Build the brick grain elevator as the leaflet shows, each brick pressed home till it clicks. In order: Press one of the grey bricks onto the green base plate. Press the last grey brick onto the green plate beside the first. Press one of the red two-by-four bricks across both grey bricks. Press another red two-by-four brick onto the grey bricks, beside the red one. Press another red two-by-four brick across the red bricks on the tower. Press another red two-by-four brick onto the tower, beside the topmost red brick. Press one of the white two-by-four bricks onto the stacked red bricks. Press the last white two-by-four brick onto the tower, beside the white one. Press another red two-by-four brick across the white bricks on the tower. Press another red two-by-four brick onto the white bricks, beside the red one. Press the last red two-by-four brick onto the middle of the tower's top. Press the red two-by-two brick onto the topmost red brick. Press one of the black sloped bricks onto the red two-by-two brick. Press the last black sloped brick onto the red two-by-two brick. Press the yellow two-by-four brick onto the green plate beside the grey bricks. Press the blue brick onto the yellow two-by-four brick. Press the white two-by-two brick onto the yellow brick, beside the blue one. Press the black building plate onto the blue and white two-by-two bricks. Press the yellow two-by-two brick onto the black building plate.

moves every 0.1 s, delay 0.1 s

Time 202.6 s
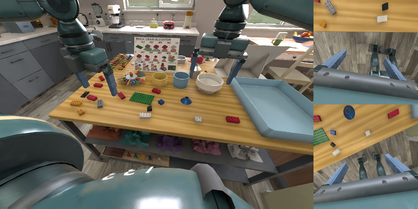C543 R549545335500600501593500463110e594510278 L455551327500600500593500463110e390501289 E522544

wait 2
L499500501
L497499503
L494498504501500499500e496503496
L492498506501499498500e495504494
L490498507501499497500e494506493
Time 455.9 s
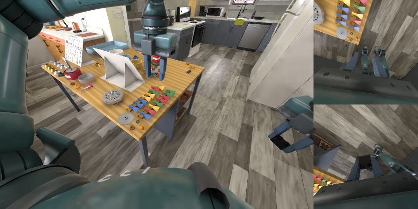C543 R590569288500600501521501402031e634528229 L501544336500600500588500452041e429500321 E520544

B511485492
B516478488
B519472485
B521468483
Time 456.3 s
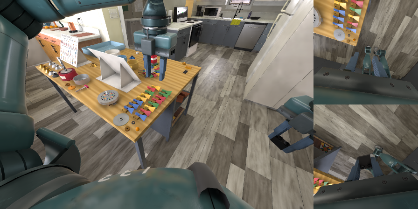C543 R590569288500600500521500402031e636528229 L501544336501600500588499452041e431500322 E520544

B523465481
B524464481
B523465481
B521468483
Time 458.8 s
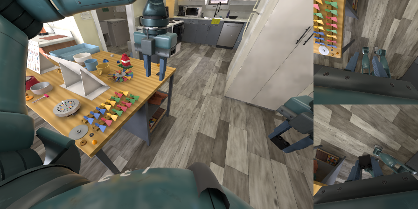C543 R590569288500600500521500402031e634528229 L501544336500600500588499452041e429500321 E520544

B531483510
B534481511
B536480512
B539478513
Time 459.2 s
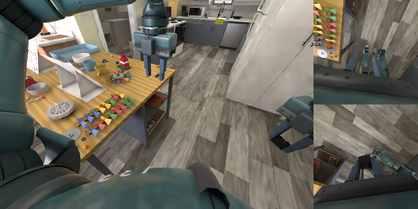C543 R590569288500600500521500402031e634528229 L501544336500600500588499452041e429500321 E520544

B541477514
B544476515
B546475515
B549473516
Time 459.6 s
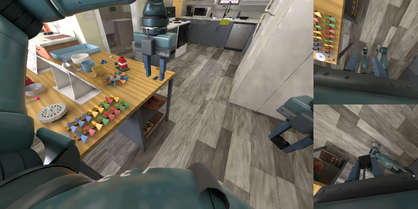C543 R590569288500600500521500402031e634528229 L501544336500600500588499452041e429500321 E520544

B551472517
B554471518
B555470518
B557469519
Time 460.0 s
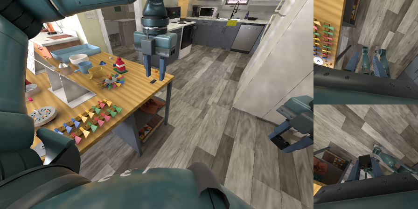C543 R590569288500600500521500402031e634528229 L501544336500600500588499452041e429500321 E520544

B559468519
B561467520
B562466520
B563466521
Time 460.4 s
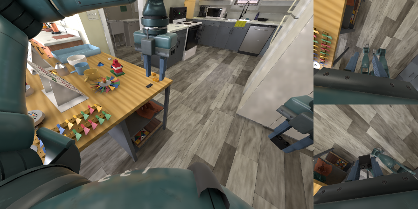C543 R590569288500600500521500402031e637528232 L501544336500600500588499452041e431500323 E520544

B564465521
B566464522
B567464522
B567464522
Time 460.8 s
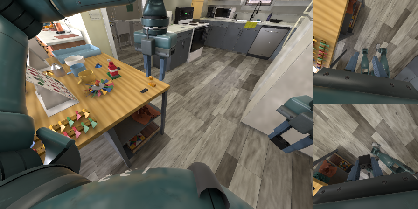C543 R590569288500600500521500402031e634528229 L501544336500600500588499452041e429500321 E520544

B568463522
B568463523
B569462523
B570462523
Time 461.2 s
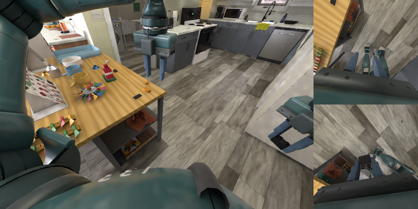C543 R590569288500600500521500402031e634528229 L501544336500600500588499452041e429500321 E520544

B570462523
B569463523
B569463523
B569463522
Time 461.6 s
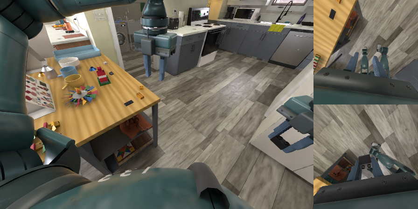C543 R590569288500600500521500402031e634527229 L501544336500600499588499452041e429500321 E520544

B569463522
B568463522
B567463522
B566464522
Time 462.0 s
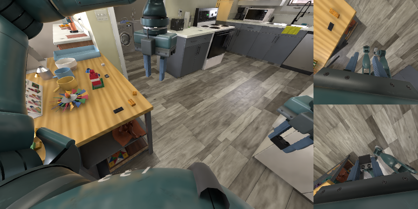C543 R590569288500600500521500402031e634528229 L501544336500600499588499452041e429500321 E520544

B565465522
B564465521
B562466520
B561467520
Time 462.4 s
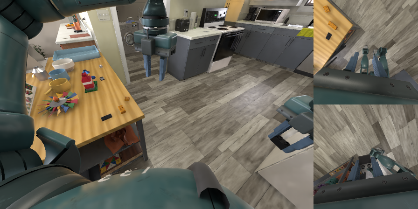C543 R590569288500600500521500402031e637528232 L501544336500600499588499452041e431500323 E520544

B560468520
B559468519
B556469518
B554470518
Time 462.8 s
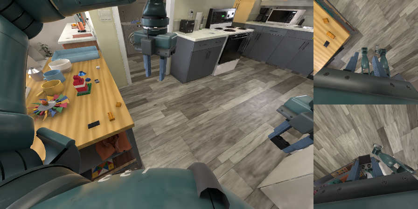C543 R590569288500600500521500402031e637528232 L501544336500600499588499452041e431500323 E520544

B552472518
B550473517
B547474515
B545475515
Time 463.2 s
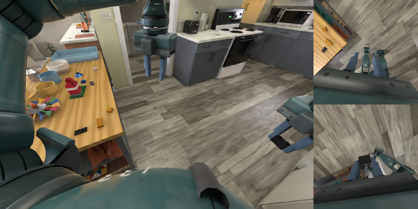C543 R590569288500600500521500402031e636528231 L501544336500600499588499452041e430500322 E520544

B543476514
B540478513
B537479512
B535481512
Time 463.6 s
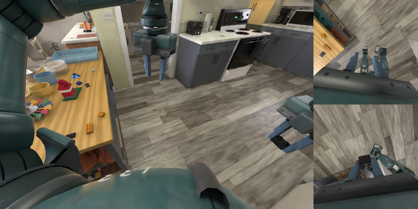C544 R590569288500600500521500402031e634527229 L501544336500600499588499452041e429500321 E520544

B532482511
B530484510
B526485509
B523487508
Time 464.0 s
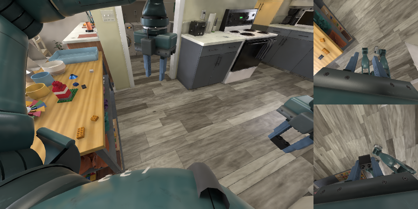C544 R590569288500600500521500402031e634528229 L501544336500600499588499452041e429500321 E520544

B520489506
B518490505
B514492505
B511494504
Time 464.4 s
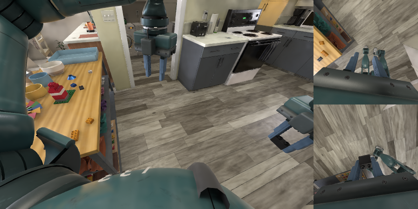C543 R590569288500600500521500402031e634528229 L501544336500600499588499452041e429500321 E520544

B508496503
B505497501
hold
hold
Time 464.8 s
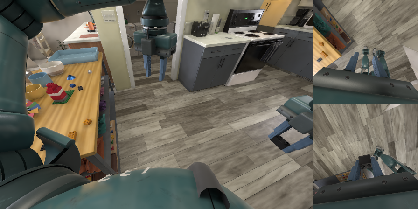C544 R590569288500600500521500402031e634528229 L501544336500600499588499452041e429500321 E520544

hold
hold
hold
hold
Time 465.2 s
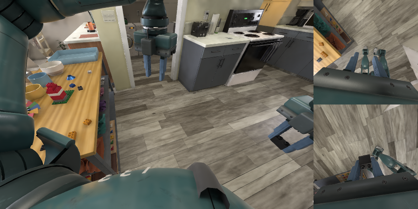C543 R590569288500600500521500402031e634528229 L501544336500600499588499452041e429500321 E520544

hold
E497500
E479500
E449500
E415500
E390500
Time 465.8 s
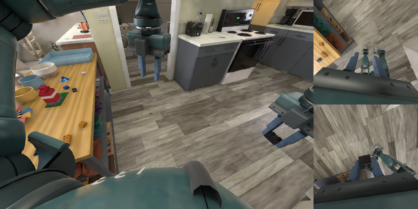C543 R586569294500600500528500404031e634528238 L493544336500600499591499459041e423500315 E516544

E381500
E391500
E419500
hold
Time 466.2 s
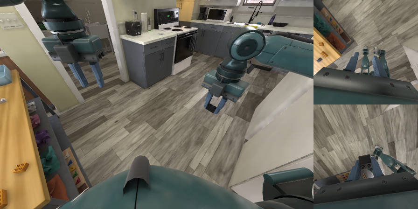C543 R549569324500600500568500426031e617528297 L448544320501600500600499504041e393500270 E489544

hold
hold
hold
hold
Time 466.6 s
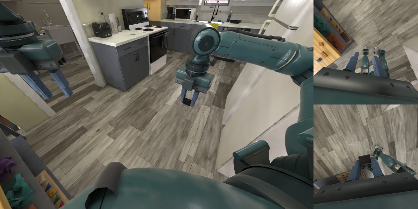C543 R533569330500600500579500438031e605528314 L434544310501600500598499520041e388500253 E480544

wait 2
B500500501
B501499504
B504497509
B506495514
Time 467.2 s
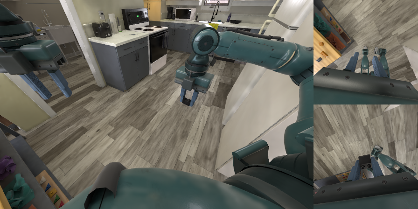C543 R533569331500600500579500438031e605528314 L434544310501600500598499520041e388500253 E480544

B508494519
B510492524
B512490529
B514489533
